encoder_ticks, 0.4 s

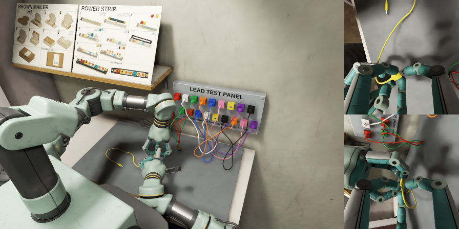R joints 46 13 -82 125 7 -86 -71, 463 134 122, 79 57 -23, -37 15 -92, 19, tips 0 -18 132, 16 8 133, -15 9 132. L joints 92 27 -95 92 -122 120 57, 485 148 110, -19 13 -97, 83 55 -9, 15, tips 0 14 132, 14 -8 132, -15 -7 132. Torso joints 326. Base. Camera -52 -350 799, 66 50 -56, 57 -82 -6
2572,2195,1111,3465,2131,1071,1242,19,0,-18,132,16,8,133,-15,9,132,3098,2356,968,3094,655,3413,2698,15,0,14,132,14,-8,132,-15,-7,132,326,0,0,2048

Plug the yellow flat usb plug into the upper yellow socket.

2577,2192,1108,3446,2125,1089,1243,20,0,-18,132,15,9,132,-14,9,132,3098,2356,968,3094,655,3413,2698,0,0,13,131,3,-6,125,-4,-6,126,326,0,0,2048
